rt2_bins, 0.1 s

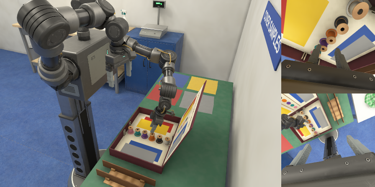R 349 -187 1337, 0 0 -100, -24 -97 0, 103. L 438 22 893, -29 -12 -95, 36 -93 1, 40. Base. Camera 699 -841 1752, -30 77 -56, 93 37 0

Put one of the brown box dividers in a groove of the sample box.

0 129 126 122 128 128 113 23 128 130 131 128 129 132 163 128 128 128
